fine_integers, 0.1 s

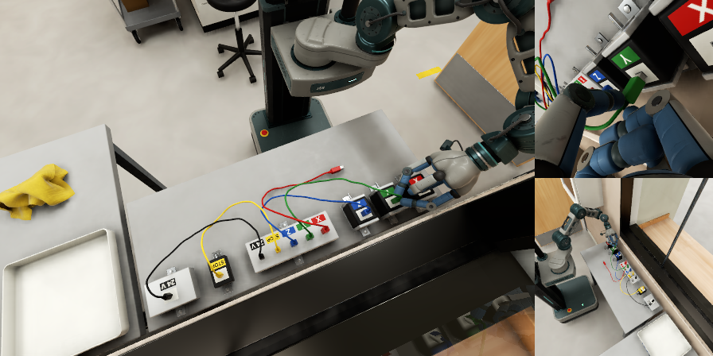R 591 46 110, 8 -69 -72, 99 11 0, 5, tips 0 -12 157, -17 0 122, 0 12 157, 23 0 93. Base. Camera 692 -316 717, -38 7 -92, 27 96 -4
59080,4641,10972,16605,18498,-6677,505,0,-1204,15749,-1712,0,12159,0,1201,15655,2264,0,9334,0,0,0

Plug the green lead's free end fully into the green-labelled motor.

59070,4641,10927,16618,18501,-6689,151,0,-1001,15749,-2424,0,10675,0,1006,15688,2349,0,9809,-17,0,1
